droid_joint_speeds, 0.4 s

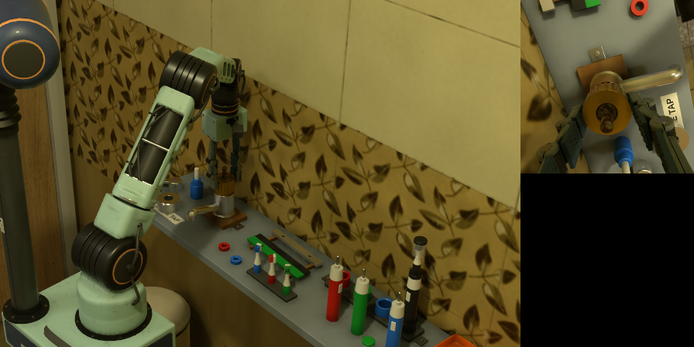R joints -2 34 30 86 -18 64 -48, 534 204 121, 0 1 -100, -99 14 0, 52. Torso joints 286. Base. Camera -740 -1078 1181, 64 58 -50, 69 -73 3

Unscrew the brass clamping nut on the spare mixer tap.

[0.24, 0.10, 0.39, 0.00, -0.25, 0.06, -1.68, 0.72, 0.000, 0.000, 0.000, 0.000]
